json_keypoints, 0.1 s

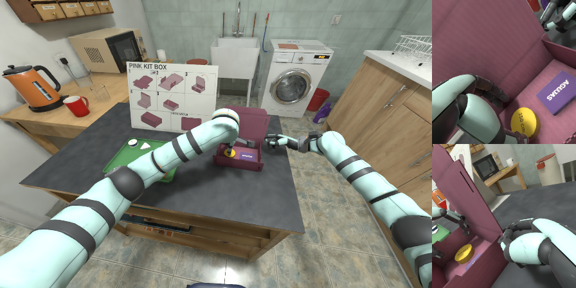R 612 -174 45, -33 88 -34, 94 29 -16, 0, tips 28 66 79, 24 92 102, 4 33 54. L 609 -35 52, 0 0 -100, -99 17 0, 52, tips 13 -7 105, 18 -71 105, 3 -72 106. Base. Head 2 31. Camera 210 2 471, 70 4 -71, 4 -100 -1
{"right": {"points": [651.6, -279.4, 85.9, 602.6, -176.7, 46.3, 621.5, -170.9, 43.1], "thumb": [27.5, 65.9, 79.5], "index": [24.1, 92.0, 101.8], "middle": [4.4, 33.3, 54.3]}, "left": {"points": [609.4, -34.2, 171.7, 574.0, -28.5, 51.6, 644.9, -40.9, 51.7], "thumb": [13.0, -6.6, 104.6], "index": [17.8, -70.8, 105.4], "middle": [2.9, -71.7, 105.5]}, "base": [0.0, 0.0, 0.000], "head": [0.041, 0.548]}

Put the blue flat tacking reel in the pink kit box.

{"right": {"points": [651.5, -279.2, 85.9, 602.6, -176.6, 46.3, 621.4, -170.8, 43.1], "thumb": [27.6, 65.0, 79.8], "index": [24.1, 92.2, 101.6], "middle": [4.2, 33.3, 54.8]}, "left": {"points": [610.3, -21.6, 218.9, 573.5, -15.4, 99.0, 646.8, -28.2, 98.9], "thumb": [13.1, -5.1, 104.5], "index": [17.8, -72.1, 105.3], "middle": [2.9, -73.3, 105.5]}, "base": [0.0, -0.1, 0.000]}
